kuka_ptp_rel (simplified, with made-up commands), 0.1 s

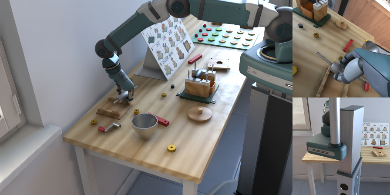R joints 60 74 54 69 -155, 330 -523 72, -9 -36 -93, -15 93 -35, 24, tips 15 27 124, 21 66 126, 4 66 125. Torso joints 756. Base. Camera 1077 449 849, -56 -62 -54, -72 69 -5

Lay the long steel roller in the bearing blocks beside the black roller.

PTP_REL {A1 0.52, A2 -0.76, A3 1.24, A4 -0.78, A5 4.66}
GRIP(9.6)
